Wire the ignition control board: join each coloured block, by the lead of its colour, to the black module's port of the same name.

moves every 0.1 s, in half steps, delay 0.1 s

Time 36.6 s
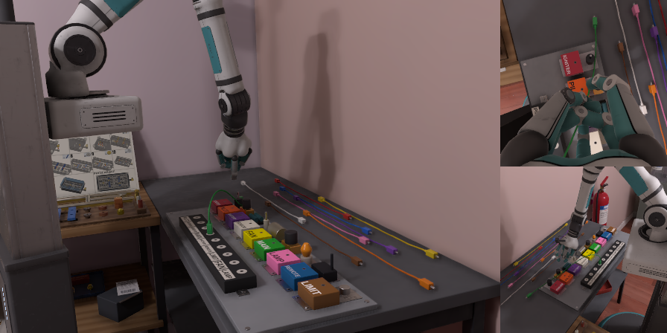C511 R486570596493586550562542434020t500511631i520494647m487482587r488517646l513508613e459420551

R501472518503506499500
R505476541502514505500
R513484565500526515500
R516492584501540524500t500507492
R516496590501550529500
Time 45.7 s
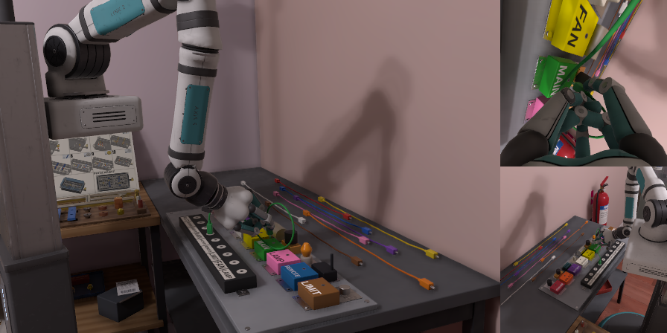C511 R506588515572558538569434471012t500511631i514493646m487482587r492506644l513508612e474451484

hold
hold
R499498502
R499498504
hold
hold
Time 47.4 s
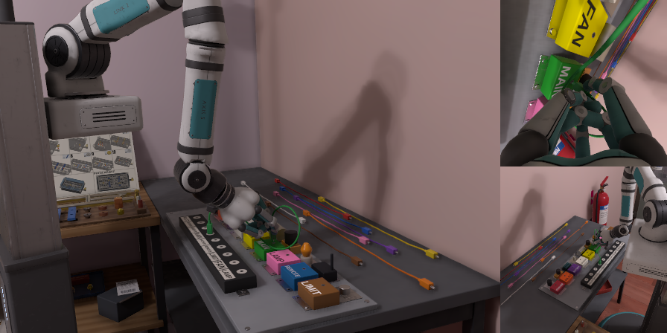C511 R509591515567565535574437475013t500511630i514493646m487482587r492506644l513508612e476449489

R497506501493500512500
R499506502488500523500
R499506502484500530500
R499508502483500532500
R499508502486500531500
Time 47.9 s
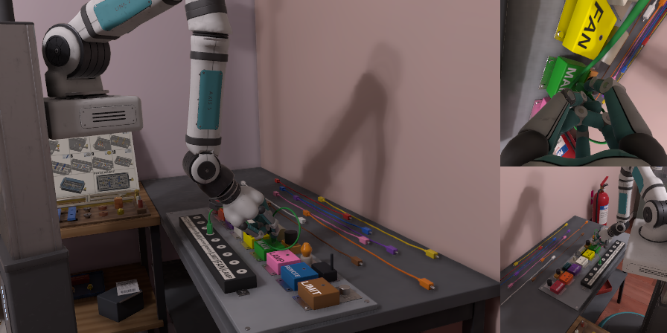C511 R508593515557577529582447479013t500511630i515495646m487482587r493506644l513508612e476443495

R500510500486500531500
R499512502483500532500
R499512502484500530500
R499514502489500522500
R496518500493500512500
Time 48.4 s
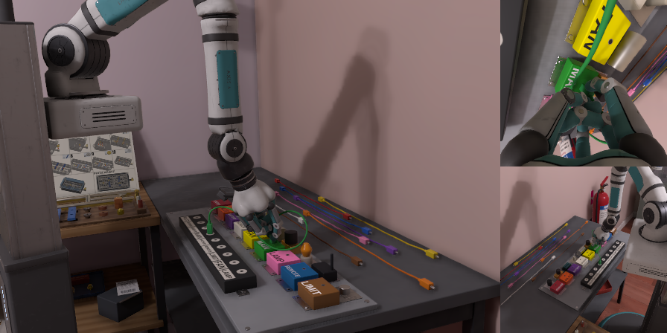C511 R508595515534592518594468485013t500512630i516496647m487482587r493506644l513509612e475436507

R500500500501500498500
R500498500
hold
hold
hold
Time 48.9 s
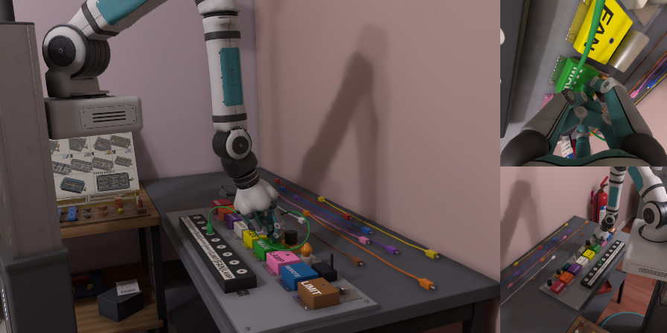C511 R508595515533593517594470485013t500512629i516495647m487482586r493506644l513508612e475435507

hold
R503502503
R505502504
R503498503
R501494503
hold
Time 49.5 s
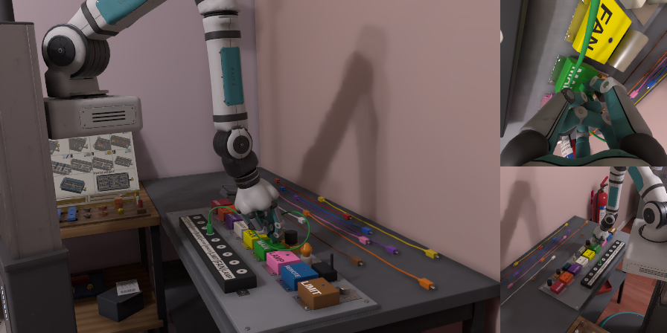C511 R509594515532593517594470485012t500512630i515494647m487482586r493505644l513508612e475435508

R500496500
hold
hold
Ri503499500r499504499
Ri504499500r494509500
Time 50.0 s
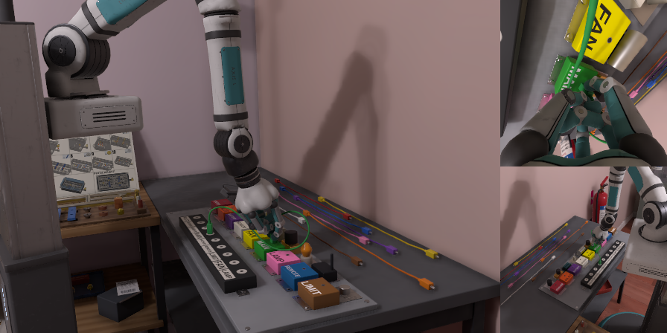C511 R509594515532593517594470485012t500511630i515494647m487482586r493505644l513508612e475435508

Ri506498500r494509500
Ri504499500r494509500
Ri501500500r497505501
Ri499501500r500503502
Rt500507493r502501503
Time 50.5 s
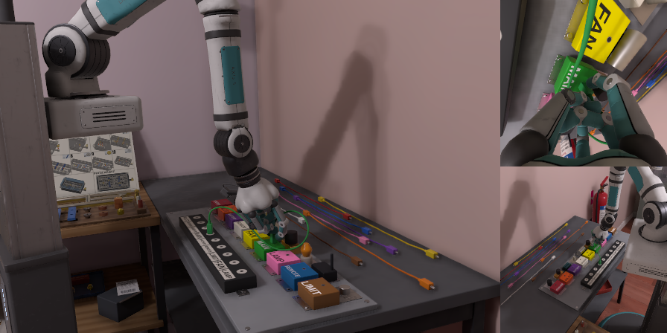C511 R509594515532593517594470485020t500511631i520492647m487482586r486516644l513508612e475435508

Ri499501500
hold
hold
R492484499
R487468495498502499500
R481446493497502497500
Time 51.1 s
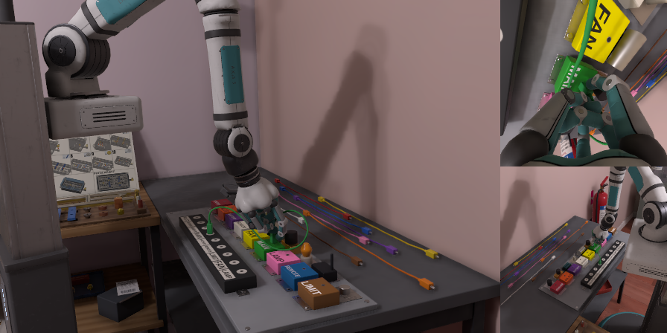C511 R509593515532593517594470485020t500511632i519493647m487482586r488516646l513508612e474434508

R480428492495498496500
R487410495484482496500t500507492
R501406498471464497500
R528424505466454499500
R551450507465450501500t500506492
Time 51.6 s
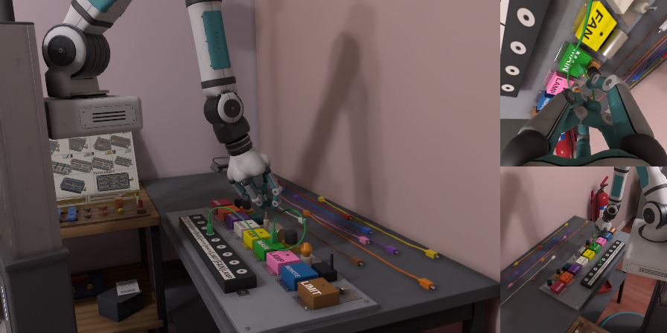C511 R506573513534594509594466501020t500512631i519493647m487482587r488516646l513508612e460416513

R564474508466452504500
R564486508468458504500
R565492509467458506500
R574494510463456507500
R580498510460454510500t500507492
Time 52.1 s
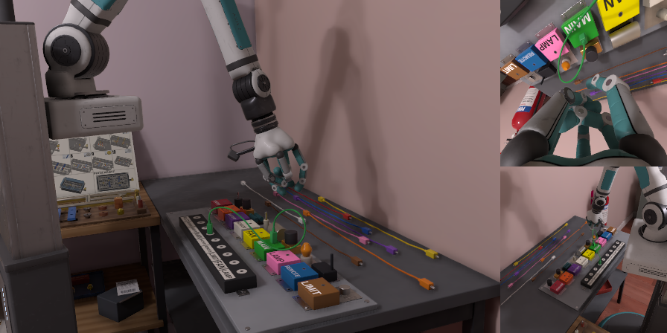C511 R522566515530595494584477549020t500511631i519493647m487482587r488516646l513508612e459414522

R584502510459454512500
R582512511458456513500
R577526512457456515500
R565546509458458520500t500507492
R545570505457462526500
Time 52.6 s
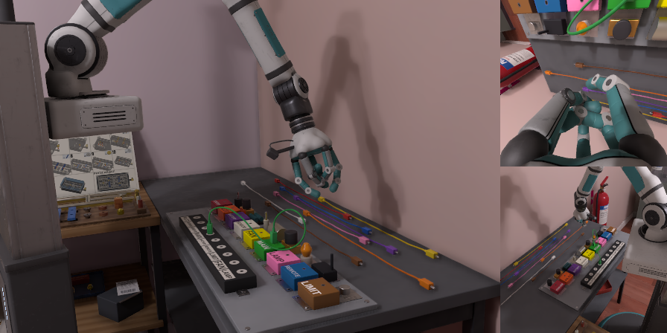C511 R544569518527591470556511582020t500511630i519493647m487482587r488516646l513508612e471427531

R525582501464470525500
R514582497476482516500
R506568490487492510500
R503550488t500507493
R502530490
